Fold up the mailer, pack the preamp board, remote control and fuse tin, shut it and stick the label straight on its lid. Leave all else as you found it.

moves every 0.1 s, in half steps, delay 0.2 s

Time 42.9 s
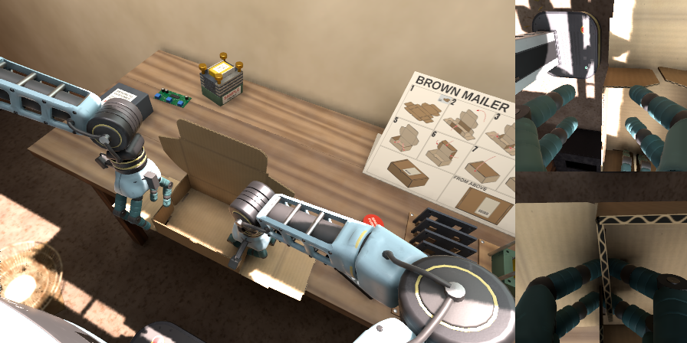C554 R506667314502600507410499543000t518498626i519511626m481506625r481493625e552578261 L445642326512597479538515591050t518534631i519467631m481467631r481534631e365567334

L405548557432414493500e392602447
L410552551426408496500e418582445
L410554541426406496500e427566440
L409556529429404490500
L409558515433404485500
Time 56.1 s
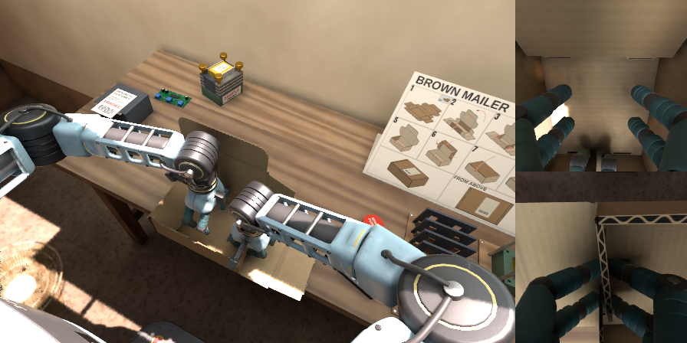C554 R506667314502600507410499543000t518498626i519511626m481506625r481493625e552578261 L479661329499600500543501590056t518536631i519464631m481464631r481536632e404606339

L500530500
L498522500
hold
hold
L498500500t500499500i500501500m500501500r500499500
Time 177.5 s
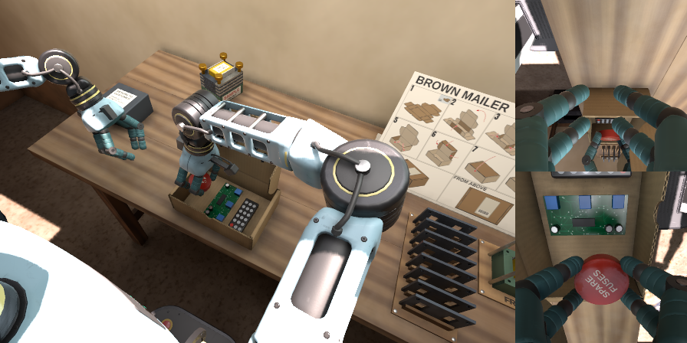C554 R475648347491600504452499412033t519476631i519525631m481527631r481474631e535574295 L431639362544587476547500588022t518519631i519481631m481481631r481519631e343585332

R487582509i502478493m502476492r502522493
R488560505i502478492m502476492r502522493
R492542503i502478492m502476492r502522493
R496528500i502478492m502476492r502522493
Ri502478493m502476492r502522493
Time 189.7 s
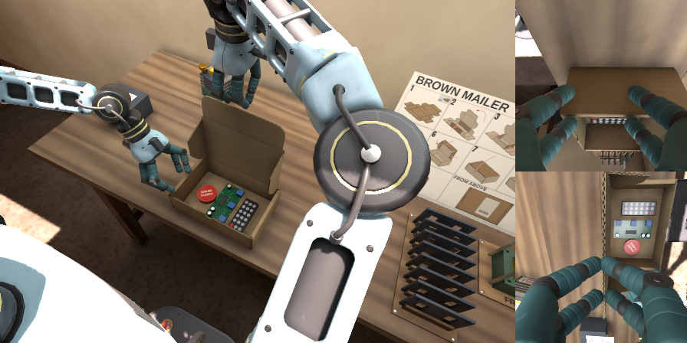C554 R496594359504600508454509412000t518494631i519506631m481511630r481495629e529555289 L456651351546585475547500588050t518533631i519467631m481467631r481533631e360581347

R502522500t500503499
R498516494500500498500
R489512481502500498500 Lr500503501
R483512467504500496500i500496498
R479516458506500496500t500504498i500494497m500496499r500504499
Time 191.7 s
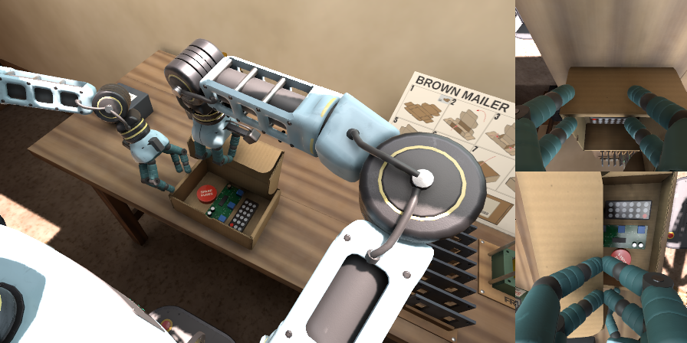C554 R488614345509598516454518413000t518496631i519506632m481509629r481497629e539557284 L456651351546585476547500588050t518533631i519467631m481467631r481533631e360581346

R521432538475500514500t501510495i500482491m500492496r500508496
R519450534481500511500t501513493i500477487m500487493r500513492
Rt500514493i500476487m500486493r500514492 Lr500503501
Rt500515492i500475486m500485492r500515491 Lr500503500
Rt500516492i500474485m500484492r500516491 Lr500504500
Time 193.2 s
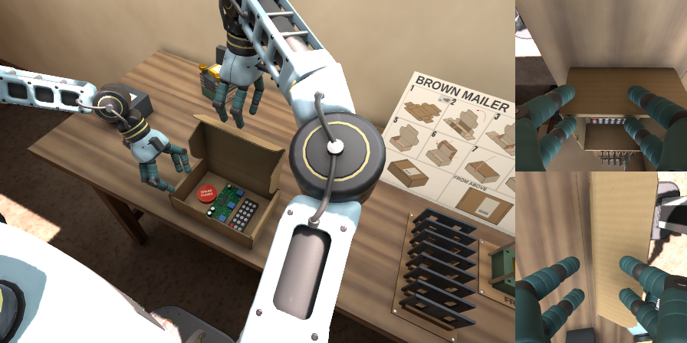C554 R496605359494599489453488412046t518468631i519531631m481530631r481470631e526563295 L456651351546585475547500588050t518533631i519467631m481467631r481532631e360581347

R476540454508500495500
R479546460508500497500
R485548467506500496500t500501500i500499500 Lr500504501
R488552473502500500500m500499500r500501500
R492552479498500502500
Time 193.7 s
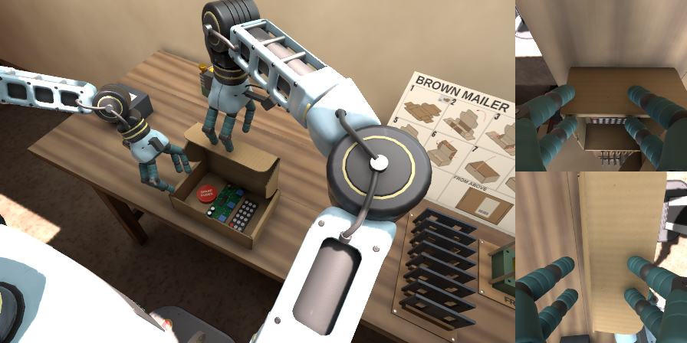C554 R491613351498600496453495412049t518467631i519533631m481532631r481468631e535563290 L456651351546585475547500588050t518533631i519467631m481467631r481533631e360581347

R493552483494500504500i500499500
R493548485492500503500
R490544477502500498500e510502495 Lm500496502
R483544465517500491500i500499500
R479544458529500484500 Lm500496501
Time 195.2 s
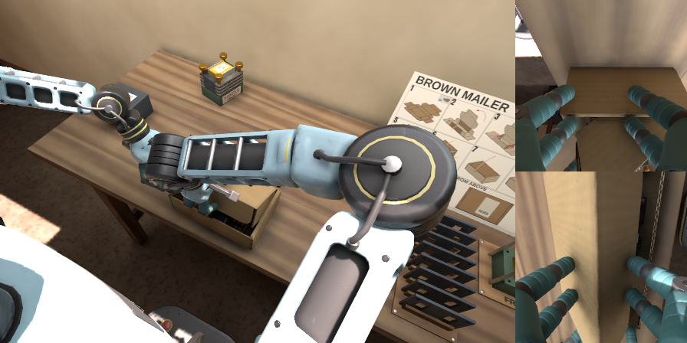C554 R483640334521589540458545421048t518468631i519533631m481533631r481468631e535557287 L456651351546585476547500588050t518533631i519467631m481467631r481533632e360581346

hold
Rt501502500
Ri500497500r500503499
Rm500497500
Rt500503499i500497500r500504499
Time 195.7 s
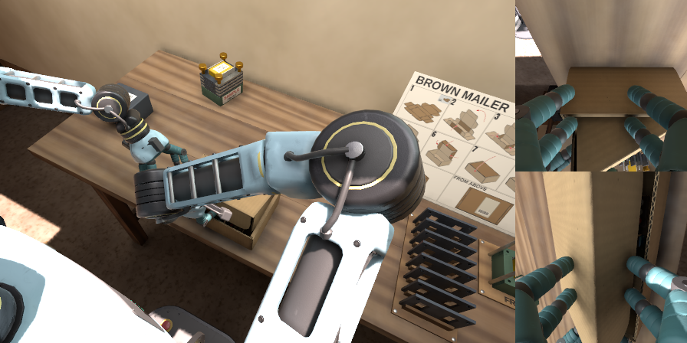C554 R482643333526583549461555426049t519467631i519532631m481532631r481467631e530556289 L456651351546585476547500588050t518533631i519467631m481467631r481533632e360581346

R502504502 L500516500m500495501r500505500
R502510500496500502500t500503499 L496500502
R502514500489500507500m500496499r500504499 L492476505
R500512496475500514500t500503500i500496499 L483446509e483482487
R498508494460500523500 L468428522506500504500m500499500r500501500e470478478
R497506490450500528500t499502500 L442440548513498507500m500503499r500497500e462484471
R497506492445500532500 L420462576519496514500
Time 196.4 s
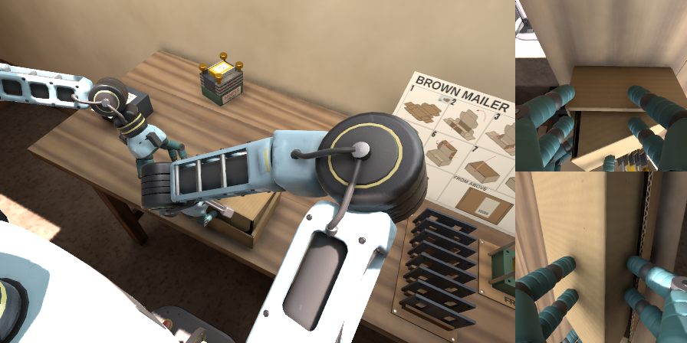C554 R482645333521590539458544421047t519469631i519532631m481532631r481468631e533558289 L453645353544587477546500589050t518533631i519467631m481463632r481537631e357580344

R496510494447498530500t499502500i500499500m500499500r500503500 L404480597525494516500m500503499r500497500
R498512496454498526500i500502500m500502500 L397486604527494518500
R498514496466500519500 L395488604527494518500
R498516496477500514500 L395488606529494518500
R500518494t501500501 L397488606529494518500
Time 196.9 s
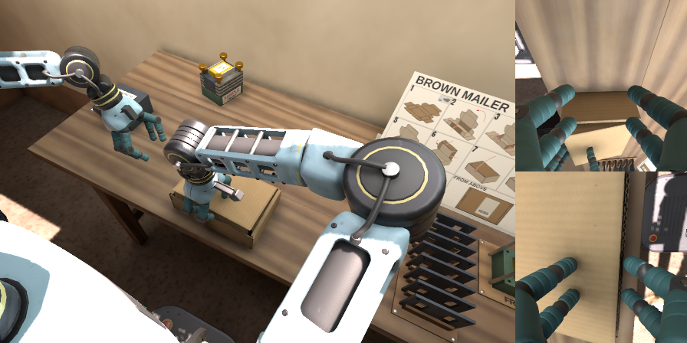C554 R481647331503600505454506412044t518470631i519530631m481530631r481470631e540567289 L435639371537593492544490589050t518533631i519467631m481467631r481534632e349580337

R500516494r500500501 L397490606528494520500
R500512496t501500501r500499501 L397488606528494520500
R502498496t500499500r500498500 L397488606528492520500
R504478496r500498500 L395488606528492520500e494498494
R508454495 L400490600529492518500e496498496
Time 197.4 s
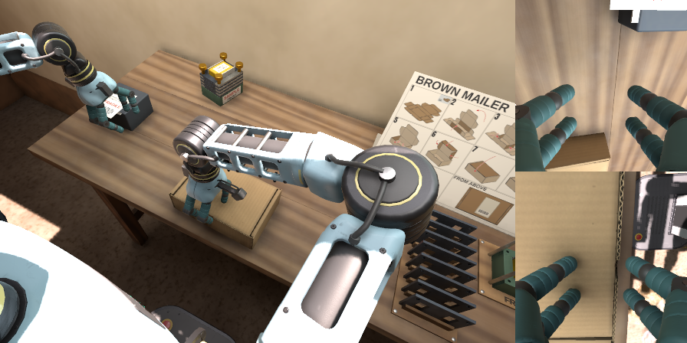C554 R481649330500600500454500411045t519469632i519531631m481531630r481470631e541569289 L413637393525596511542479588050t518533631i519467631m481467631r481534632e345583334

R513432491 L413490587525494516500e500492498
R531428490498500500500 L432492567521496514500e502498502
R568444497494500504500 L459492541e502500502
R608464507490500505500 Le502500502
R633482513485500507500
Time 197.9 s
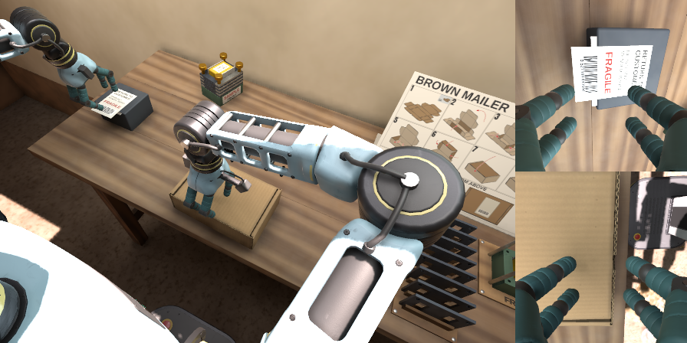C554 R485638330500600499453499411046t519469632i519531631m481531630r481469631e545565284 L397636411515595526542470586050t518533631i519467631m481467631r481534632e344582333

R643488513485500507500
R643490513485500507500
R635488513485500507500
R620490510488500505500
R594494507490500503500
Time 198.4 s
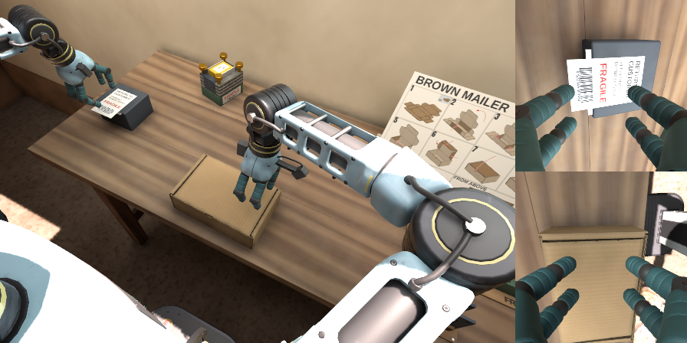C554 R512634333494599489454488412046t519469632i519531631m481531630r481469631e556569274 L396636411514595528542469586050t518533631i519467631m481467631r481534632e344582333

R558498503494500502500
R528498500
hold
hold
R500500498
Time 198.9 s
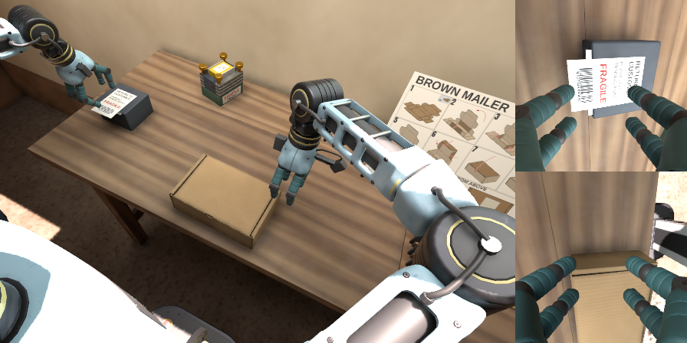C554 R525633334492598485454483413046t519469632i519531631m481531630r481469631e558571272 L396636411514595528542469586050t518533631i519467631m481467631r481534632e344582333

hold
hold
R500500496
hold
hold
R500500496
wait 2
Rt500506500i500496501m500496501r500505500 L497522492t500503500i500497500m500497500r500502500
L493546487
Rt500506500i500496501m500496501r500505500 L493566487
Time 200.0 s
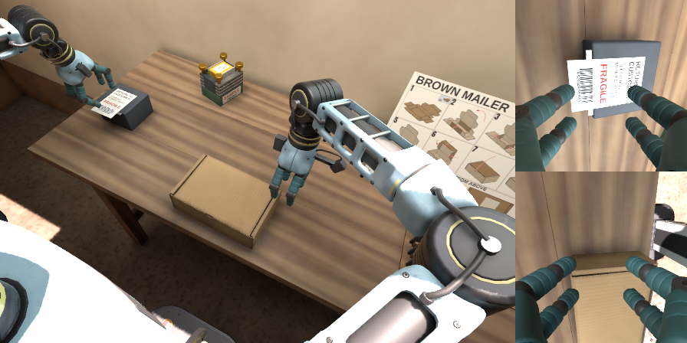C554 R524633334492599485454483413046t519469632i519531631m481531631r481469631e558571272 L396636411514595528542469586050t518533631i519467631m481467631r481534632e344583333

Rt500506500i500495500m500495500r500505500 L496570494
Rt500506500i500494500m500494500r500505500 L504558506
Rt500506500i500494500m500494500r500506500 L509540515
Rt500506500i500494500m500494500r500506500 L515520519
Rt500506500i500494500m500494500r500506500 L514502521
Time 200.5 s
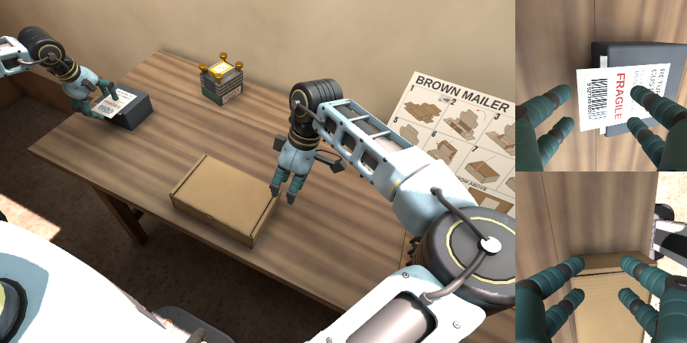C554 R524633334492599485454483413029t519479632i519524631m481524631r481476631e558571272 L395648411513595527542469586055t518536631i519464631m481464631r481535631e345585334

Rt500506500i500494500m500494500r500506500 L511486515
Rt500506500i500494500m500494500r500506500 L507474511
Rt500506500i500494500m500494500r500506500 L504476504
Rt500506500i500494500m500494500r500506500
Rt500506500i500494500m500494500r500506500
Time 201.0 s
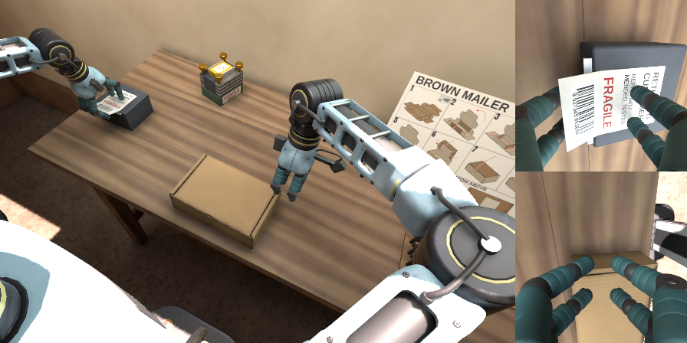C554 R524634334492599485454483413011t519488632i519515631m481515631r481485631e558571272 L397648415514595527542469586055t518536631i519464631m481464631r481535631e347583337

Rt500505500i500494500m500494500r500506500
Ri500494500m500494500r500506500
Rt500502499i500498499m500498499r500502499 L500498496
Rt500512494i500483492m500484492r500516492 Lt500495500i500505500m500505500r500495500
Rt500507497i500491496m500492496r500508496 L500496496
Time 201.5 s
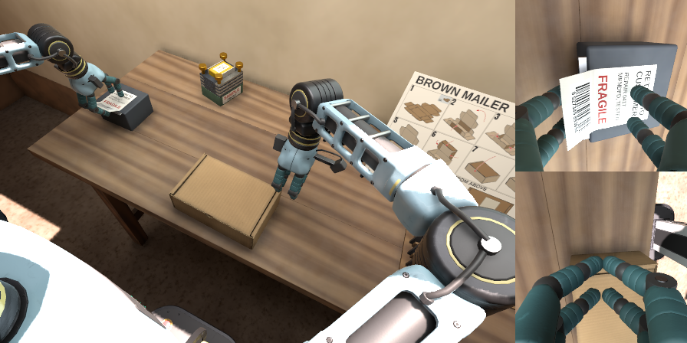C554 R524634334492598485454483413000t519495632i519508632m481507632r481493631e558571272 L397647415513595528542469586055t518536631i519464631m481464631r481535631e347583337

Rt500504498i500494497m500495498r500504498 L500494496t500495500i500505500m500505500r500495500
Ri500494498 L500494496t500495500i500505500m500505500r500495500
Rt500503498i500495497m500496498 L500494496t500495500i500505500m500505500r500494500
L498494496t500494500i500505500m500505500r500494500
L498494494t500494500i500505500m500505500r500494500
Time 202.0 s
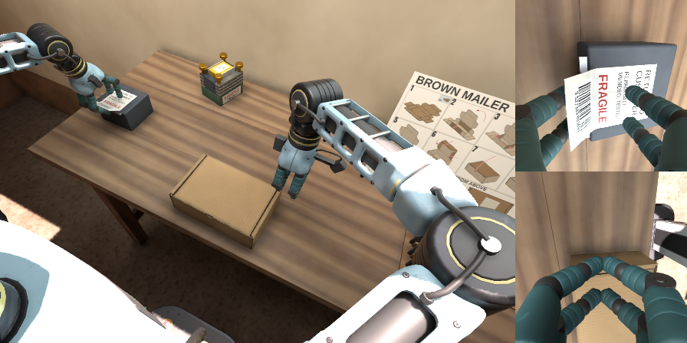C554 R524634334492598485454483413000t519496631i519508631m481506631r481493631e558571272 L397646415514595528542469586043t518529631i519470631m481470631r481530632e347583336

Rt500502499i500495498 L498494494t500494500i500505500m500505500r500494500
L500494494t500494500i500505500m500505500r500494500
Rm500496498 L500494496t500494500i500505500m500505500r500494500
Rr500504498 L500494496t500494500i500505500m500505500r500494500
L500494496t500494500i500505500m500505500r500494500
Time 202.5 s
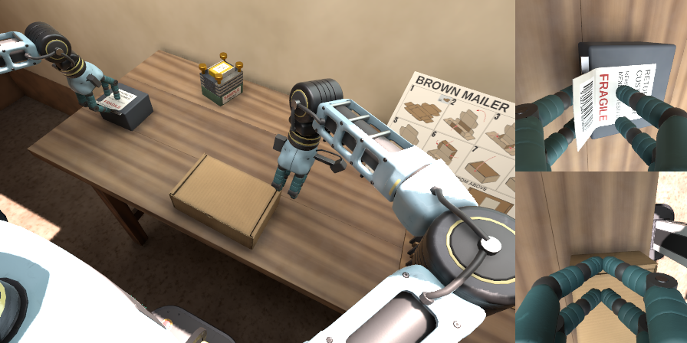C554 R524634334492598485454483413000t519495631i519508631m481506631r481494630e558571272 L397645414514595528542469586026t518520631i519477631m481477631r481521632e347583336

L500494494t500494500i500505500m500505500r500494500
Rm500497499r500503499 L500492494t500494500i500505500m500505500r500494500
Ri500496498 Lt500494500i500505500m500505500r500494500
L498492496t500494500i500505500m500505500r500494500
L498494494t500494500i500505500m500505500r500494500
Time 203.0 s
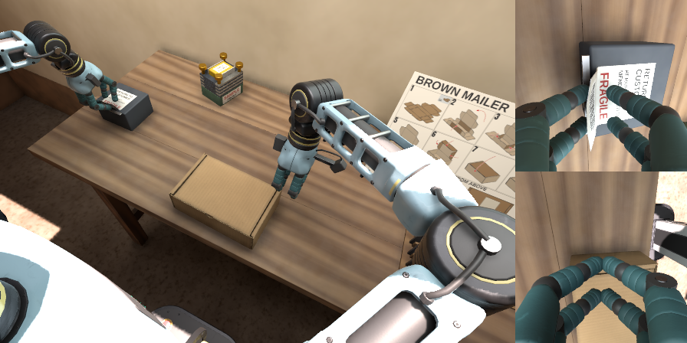C554 R524634334492598485454483413000t519495631i519508631m481506630r481493630e558571272 L397645414513595528542469586010t518511631i519484631m481484631r481512632e346583336

L499496492i500505500m500505500r500494500
L497500492i500505500m500505500r500496499
L497500492i500505500m500505500
L497496492i500506499m500505500
Rt500502498 L498490494t501495498i500506498m500505498r500494498
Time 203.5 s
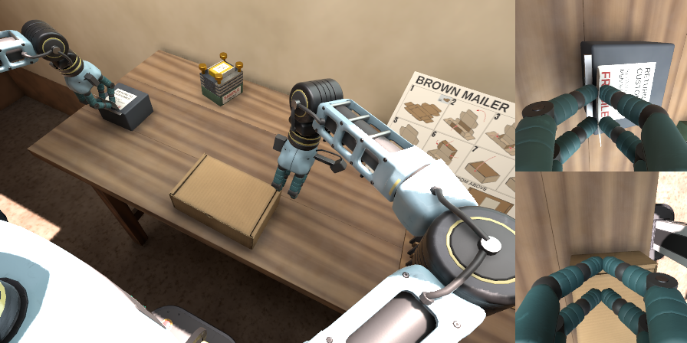C554 R524634334492598485454483413000t519495631i519508631m481507631r481493631e558571272 L396644413514595528542469585000t518505632i519490632m481490631r481505632e345584335

Rt500502498 L500484498t501489494i500514493m500513493r500484492
Rt500502499 L502480500t500483490i500521487m500520488r500476486
Rm500496498 L504476502t500483490i500523486m500522487r500476485
L506476504t500484491r500477486
Rt500502499 L506476506
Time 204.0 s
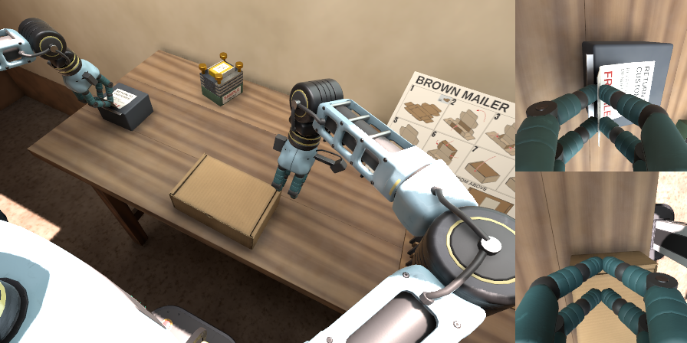C554 R525634334492598485454483413000t519495630i519508630m481507631r481493631e558571272 L396642413514595528542469586000t518503631i519492631m481493631r481504631e345583335

L505476508
L506480506
L504486502
hold
hold
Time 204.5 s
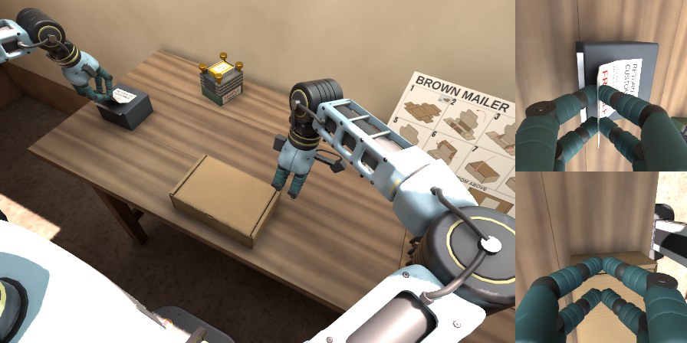C554 R524634334492599485454483413000t519495630i519508630m481506630r481493631e558571272 L397638415514595528542469586000t519503631i519492631m481493631r481503631e347582336

hold
L504486502
L506474506
L507462511
L507454511
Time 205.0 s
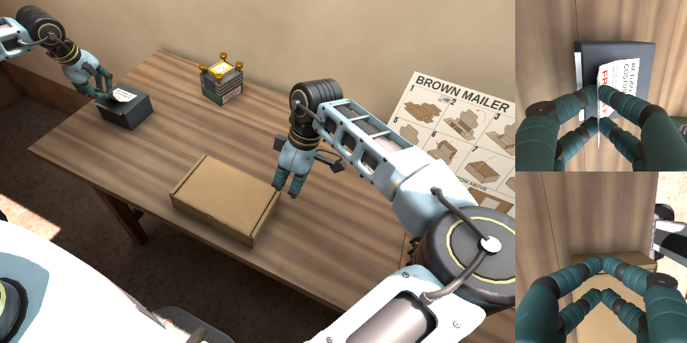C554 R524634334492599485454483413000t519495630i519508630m481506630r481493631e558571272 L397637415514595528542469586000t519503631i519492631m481493631r481503631e347581336

L507444511
L507432507
L506424506
L512422499
Ri500497498 L541444469506500496500
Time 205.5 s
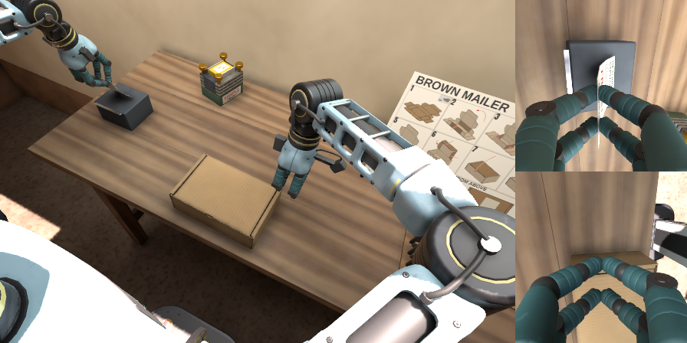C554 R524634334492598485454483413000t519495630i519508630m481506630r481493631e558571272 L399626418514595528542469586000t519503631i519492631m481493631r481503631e350578338

L575474434510502495500
L602496406513502493500
Ri500497499m500497499 L613506393515502491500e489500489
Rt500501499 L619508389515502491500
L619510389515502491500
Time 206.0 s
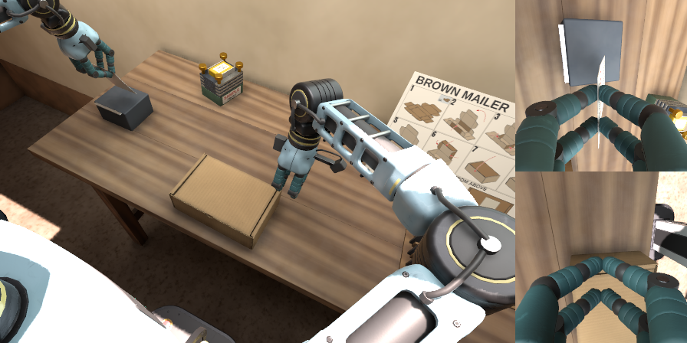C554 R524633334492598485454483413000t519495630i519508630m481506630r481493631e558571272 L410618409516593533541463583000t519503631i519492631m481493631r481503631e348578336

L619512389513502491500
L619512389513504489500t500485492
L619512389513504489500e548470530
Rt500502500 L619512389513504489500e561460535
L619512389513502489500e579452540
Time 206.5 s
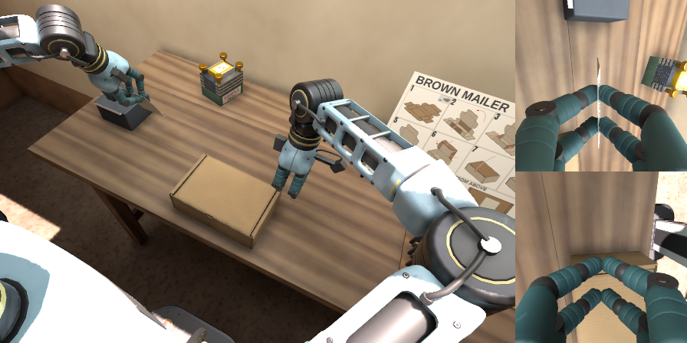C554 R525634334492598485454483413000t519494630i519508630m481507631r481493631e558571272 L435620388521588543540452578000t518503631i519492631m481493631r481503631e352574339

L619512387513502489500e599450542
Rt500502499 L617512387513504489500e617450539
Ri500496499 L617512389513504489500
L617512389515504491500
L619512389515504489500
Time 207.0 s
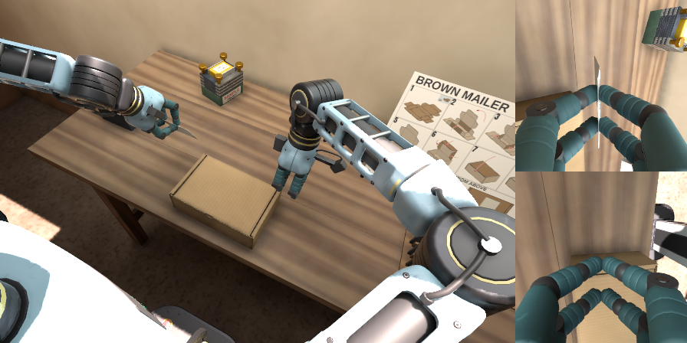C554 R525634334492598485454483413000t519495630i519508630m481507631r481493631e558571272 L459622367527581551537442572000t518503631i519492631m481493631r481503631e372564347

L619512389515504489500e672474504
L615510391513502489500e670480487
L602510402511502491500e652488476
L583508418509502493500
L552506446506502494500
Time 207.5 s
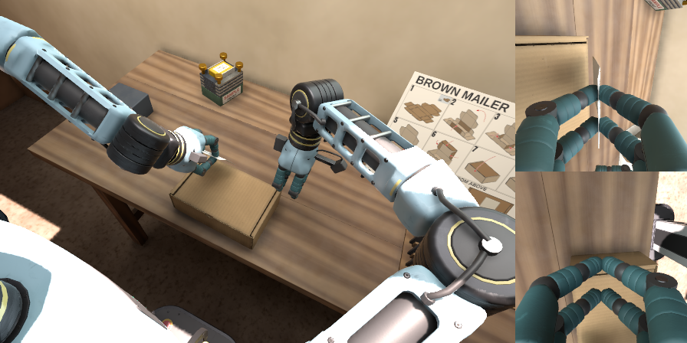C554 R525634334492598485454483413000t519495630i519508630m481507631r481493631e558571272 L484624346532574559534433565000t518503631i519492631m481493631r481503631e406558348

L526502472
Li501523487m501522487r501478487
hold
hold
Rr500504498
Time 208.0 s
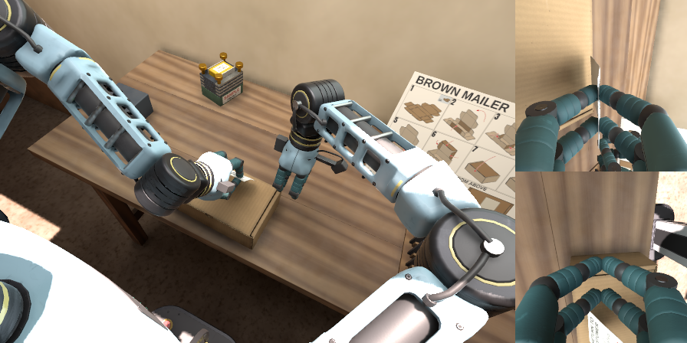C554 R525634334492599485454483413000t519495630i519508630m481507631r481493631e558571272 L493625337535571562533429563000t518503631i519492631m481493631r481503631e416558345

hold
Rm500496498
L494500502
hold
hold
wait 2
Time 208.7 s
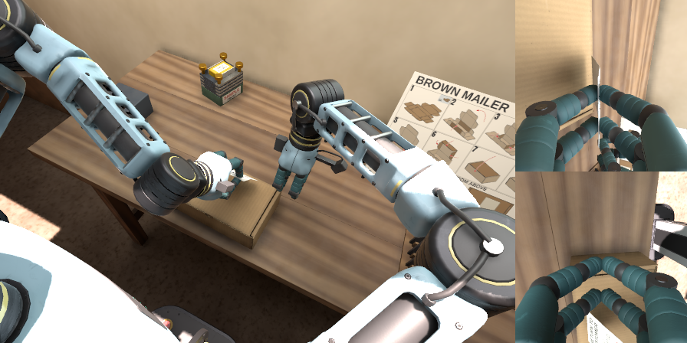C554 R525634334492598485454483413000t519495630i519508630m481506630r481494630e558571272 L492625338535571561533429563000t518503631i519492631m481493631r481503631e416559346

L502514500t499486492i501523486m501522486r501478486
Rr500503499 L504530502502498502500
Rm500497499 L504536502
R494500500 L500532500
R475504512 L493526489500500500500
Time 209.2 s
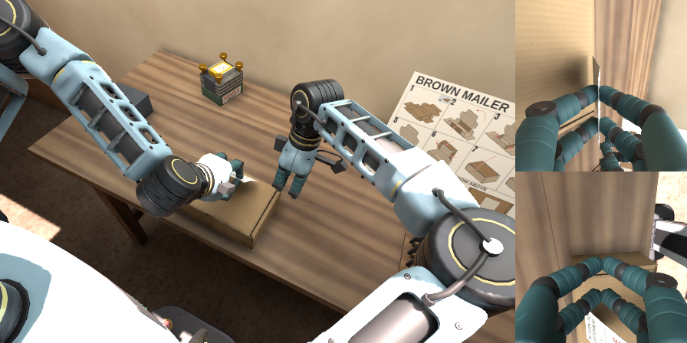C554 R525634334492599485454483413000t519495630i519508630m481506630r481493630e558571272 L493629338534571562533429562000t518503631i519492631m481493630r481503631e418560346

R452510524 L487524481
R433516535e462500553 L482528474
R427518538 L482534472
R425520540 L484540475
R425518540 L486544475e524516496
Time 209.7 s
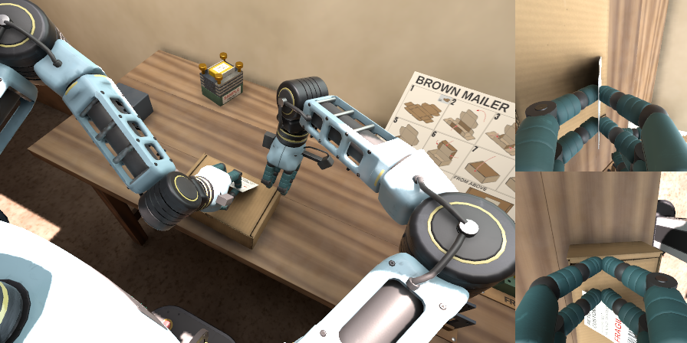C554 R516636339492598484454482413000t519495630i519508630m481507630r481493630e553571279 L491635335534571562533429562000t518503631i519492631m481493630r481503631e421563346

R427520540 L489544481
R429526538 L491540485
R441540531 L493536489
R458554523 L494530494
R475556512 L496522496
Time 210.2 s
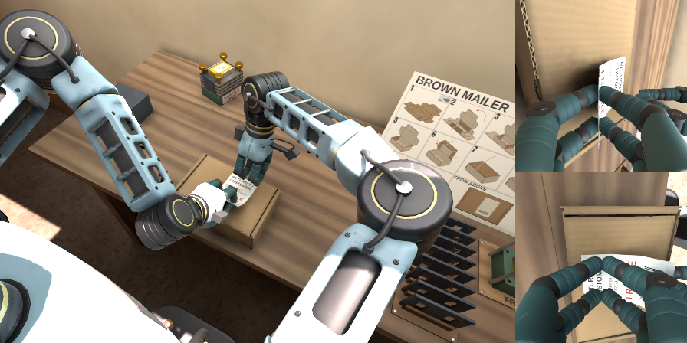C554 R502641347492598484454482413000t519495630i519508630m481507630r481493630e543574289 L489643331534571562533429562000t518503631i519492631m481493630r481503631e426567345

R488548503
R496536500
R498526498m500496498
R498522496t500506498i500489495m500488495r500510496
Rt500517490i500472482m500472482r500525484
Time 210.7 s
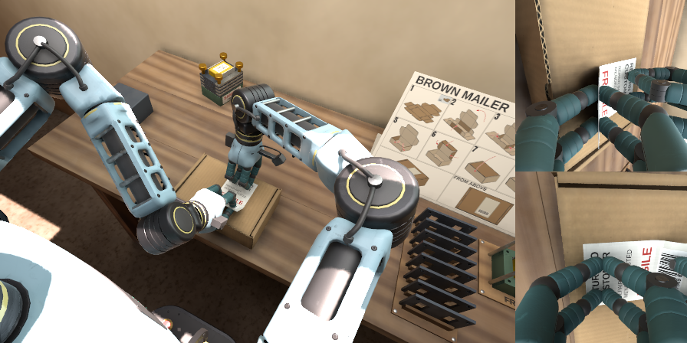C554 R499649349492599485454483413000t519496629i519508631m481507631r481495629e540578292 L489646331534571562533429562000t518503631i519493631m481493630r481503631e427568345

Rt500526482i500460467m500460467r500536470
Rt500526482i500459465m500460465r500537469
Ri500460466 L500500500
hold
Rm500460466 Lt500493497i500512494m500512494r500489494
Rt500526482i500459466 Lt500500501i500500501m500500501r500501500
L500498502t500502500i500498500m500498500r500502500
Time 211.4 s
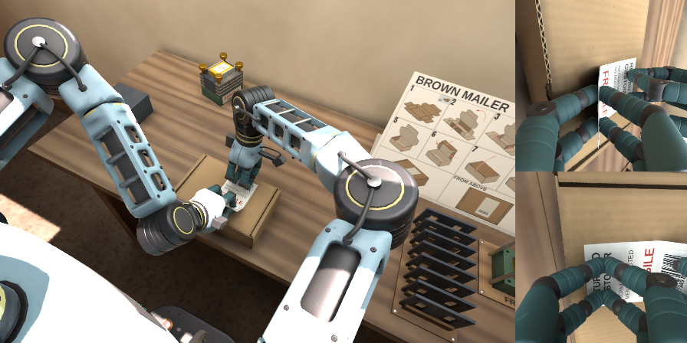C554 R499649349492599485454483413000t519498628i519507630m481506630r481497628e540578292 L489646331534571562533429562000t518503631i519493631m481493630r481503631e427568345

L502494504t500504500i500496500m500496500r500504500
L504492506t500512499i500489499m500490499r500511499
L503490508t500516500i500484500m500485500r500515500
L504490506t500512500i500484499m500491500r500512500
L502490504t501505500i500487499m500497500
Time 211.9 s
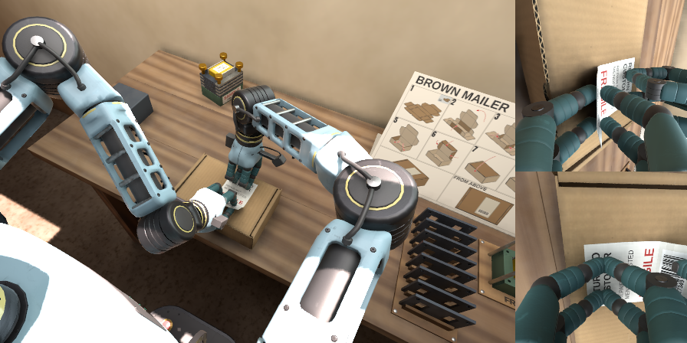C554 R499649349492599485454483413000t519498628i519507630m481506630r481497628e540578292 L490646331534571562533429562010t518512631i519486631m481486631r481511631e426568345

Lm500501500
L496494496i500495500
L493496489i500497500
L489498481i500506501
L484498473i500509501m500502500
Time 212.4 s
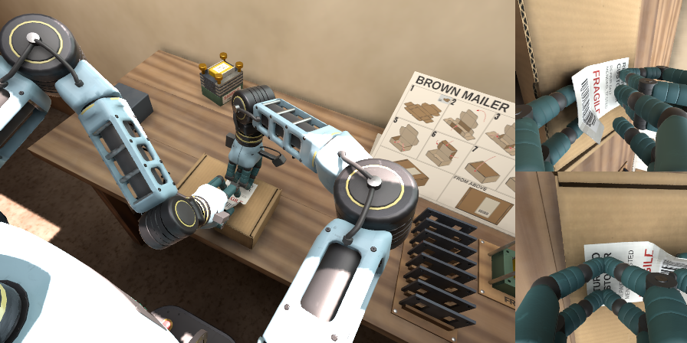C554 R499649349492599485454483413000t519498628i519507630m481506630r481497628e540578292 L490644332534571562533429562033t519520631i519471630m481479631r481520631e426567345

L481496464
L479492460
L479490458
L483490465m500502498
Rt500525483i500458465 Lm500502497
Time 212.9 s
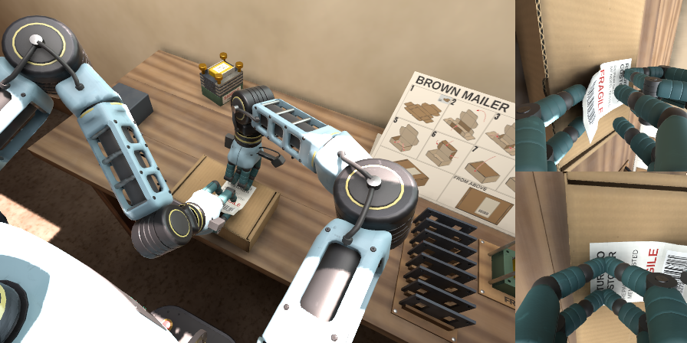C554 R498649348492598484454482413000t519499628i519508630m481506630r481498628e540578292 L487644328533570563533429562025t519520631i519479631m481479633r481520631e428568344

hold
L495494486m500503496
L495494488
Rt500520487i500463473m500465473r500530477
Rt500515491i500471481m500472481r500523484 L497496492496502500500m500502497
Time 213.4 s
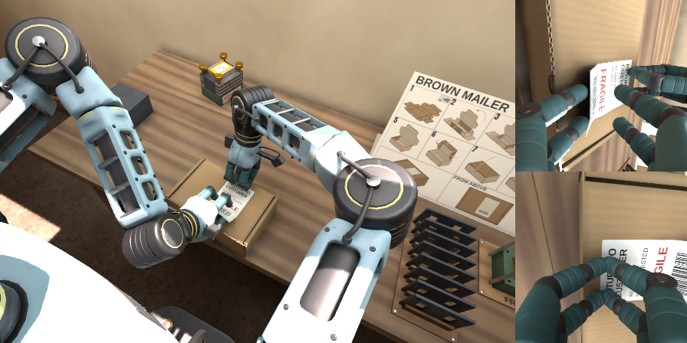C554 R498649348491598484454482413000t519499628i519508631m481507630r481498628e540578292 L486644325533570563533429562024t519520631i519479631m481480632r481520631e429568344

Rt500509495i500479488m500481489r500514491 L498498496488502505500m500502497e483494507
Rt500502499i500489495m500490495r500505497 L498500500477500512500
Rt500497501i500497499m500498499r500498501 L500502504469498518500m500499501
Rt500508495i500481490m500482490r500514492 L498504502464498519500m500498502
Rt500519488i500466476m500467476r500528479 L496502496462500519500
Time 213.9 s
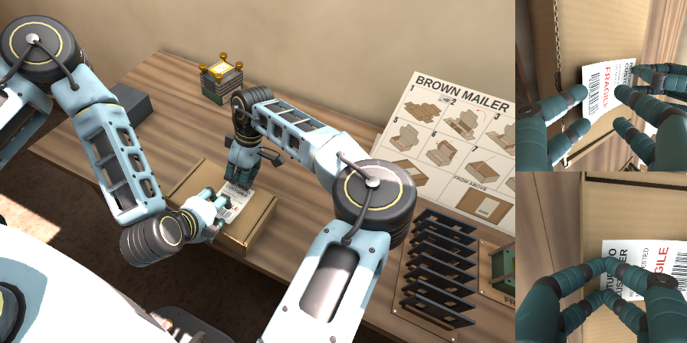C554 R498649348492598485454482413000t519498628i519508630m481507630r481496628e540579292 L485643324531576558535435567024t519520631i519480631m481482629r481520631e425567346

Rt500525482i500459465m500460466r500535469 L495500492465500517500
Ri500459466r500535470 L495500492473500514500
Rt500496504i500499502m500500502r500496504 L495498492481500511500
Rt500496504r500496504
Rt500497503i500498501m500499501r500498503
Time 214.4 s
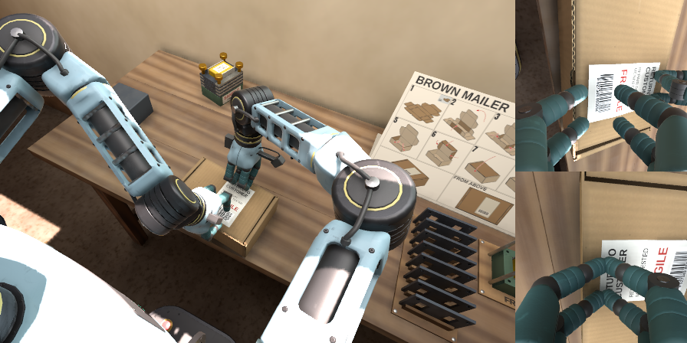C554 R498649348492598484454482413000t519499627i519508630m481507630r481498627e540579292 L484644323520590539541456580024t519520631i519480631m481480631r481520631e419570349

Ri500495500m500496500r500499502
Rt500508496i500481490m500481490r500513493
Rt500519488i500466477m500466477r500528480
Rt500526480i500457463m500458463r500537467
Rt500525481i500458464m500459464r500536468
